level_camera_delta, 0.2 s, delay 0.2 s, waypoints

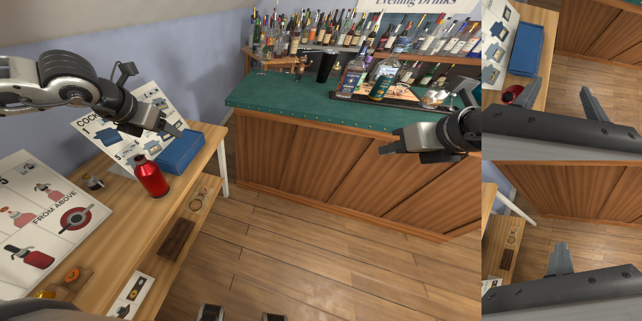R 351 260 288, -3 82 58, 100 1 4, 0. L -206 260 366, 23 82 53, 93 -2 -38, 70. Base. Camera 568, 0 72 70, 100 0 0

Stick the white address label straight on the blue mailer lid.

R500500502500500500500 L500500500500500500500 B498500549
